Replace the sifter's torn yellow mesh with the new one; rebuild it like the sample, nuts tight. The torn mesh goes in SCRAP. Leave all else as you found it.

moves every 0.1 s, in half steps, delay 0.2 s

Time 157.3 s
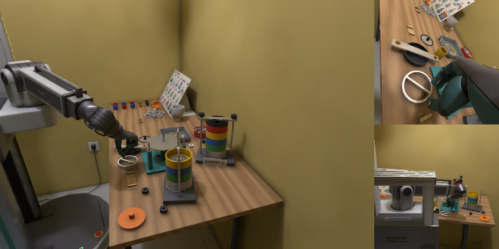C523 R428623464501600499542500591026t514527622i524569623m507568623r491531578l481532571e398567450

R497516519501490501500
hold
hold
hold
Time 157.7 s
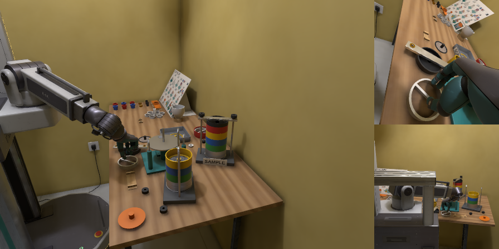C523 R425630472500600500527500596026t514527622i524569623m507568623r491531578l481532571e401573456

hold
hold
R500500503
hold
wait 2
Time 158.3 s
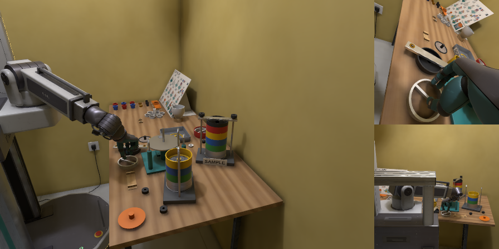C523 R425630472500600500527500596026t514527622i524569623m507568623r491531578l481532571e401573456

R503500500500506500500
R503502497500512500500t501503499m500499500
R504506496500518500500t501506499i500497500m500496500
R505508494500520500500t500506500
R504516496499516501500t500504500i500497500m500496500
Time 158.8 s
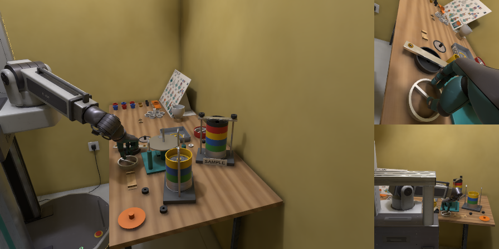C523 R426630471500600500531499595026t515527622i524569623m507568623r491531578l481532571e400574455

R501526499t500503500i500497500m500496500
R501528501499502499500t500504500i500497500m500496500
R501524501i500497500m500495500
R500514500500500500500t500503500i500496500m500495500
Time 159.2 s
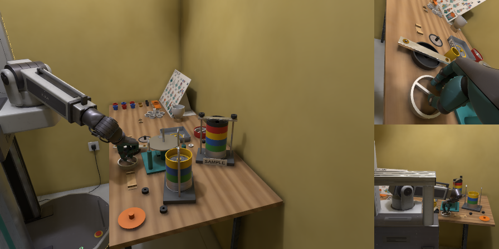C523 R426634471499600500541500591016t515533622i524565623m507563623r491531578l481532571e398576455

Rt500503500m500495500
R501500501t500504500i500497499m500495500
Rt500504500i500496499m500495500
Rt500499500m499500500
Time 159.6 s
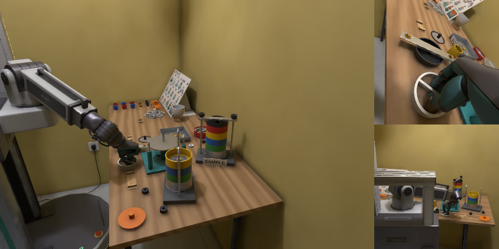C523 R426637470500600500542500591007t515537622i524561623m507557623r491531578l481532571e398579455

Ri500501500
Ri500501500
hold
Ri500501501
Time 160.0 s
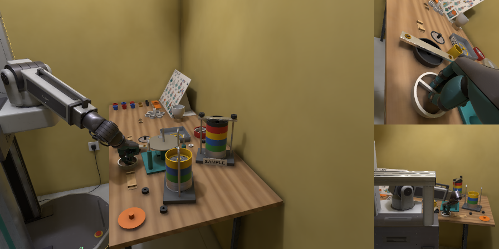C523 R426637470500600500542500591005t515537622i524558622m506557623r491531578l481532571e398579455

Ri500503501
Rt500506498m500497499r500500499l501500499
Rt500502500m501498500l501500500
Rt500505500i500497499m501495500
Rt500499500i500499500m501500500
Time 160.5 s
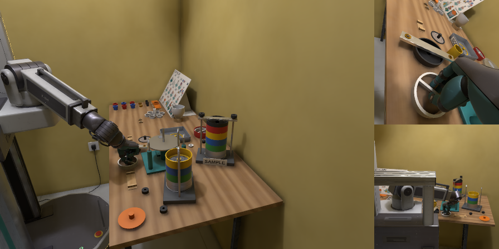C523 R426637470500600500542500591007t515537622i524561623m506556623r491531578l482532570e398579455

Rt500506497i499497499m499498498r500500499
Rt501512495i499495499m499495497r500499496l501500497
Rt501515494i499493498m499493496l502499496
Rt501513495r500499496
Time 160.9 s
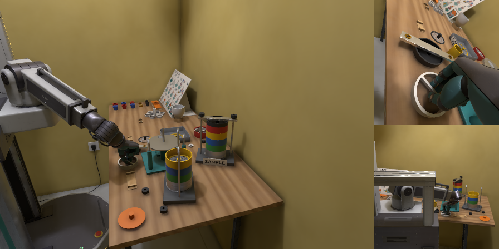C523 R426637470500600500542500591005t516538622i524560622m507555623r491531578l482532570e398579455

Rm499492497r500499496l502499496
Rr500499496l501499496
R501498501r500499496
R501488499500502500500m500493496r500499496l501499496
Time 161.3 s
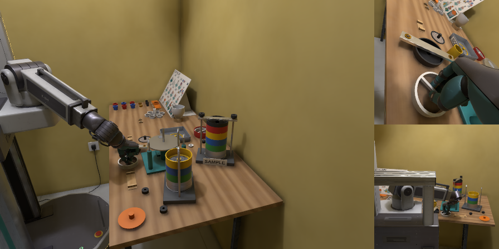C523 R426637470500600500542500591002t516540621i524559622m506555623r492530574l483531566e398579455

R502476491500504500500r500499496l501500497
R506464476500510500500
R510454458500518500500r500499496l500501498
R518444444500526500500
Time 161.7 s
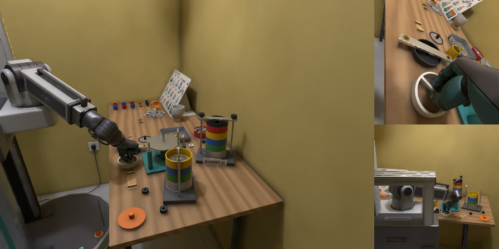C523 R426634470500600500543500590002t516540621i524559622m506555623r492529570l484530561e397577455

R523438435500530500500r500500496l500501498
R527436433500532500500
R533436436499532501500
R542438438499532501500r500500497
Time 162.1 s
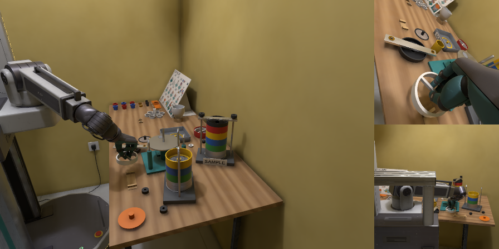C523 R429623458500600501558499581002t516540621i524559622m506555622r492528567l483531558e396568447

R549440442499532499500
R556442448499532499500
R564446455499530499500
R573450460499530499500
